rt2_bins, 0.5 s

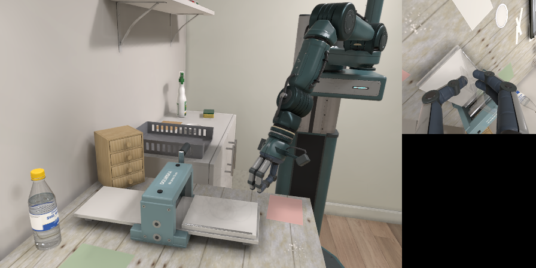R 554 -158 163, 35 -26 -90, 77 -46 44, 9, tips 0 -9 117, 10 12 120, -10 16 121. Camera 1230 -131 518, -92 -24 -32, -27 96 3

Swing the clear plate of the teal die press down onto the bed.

0 91 126 92 126 121 118 172 128 126 128 128 128 128 128 128 128
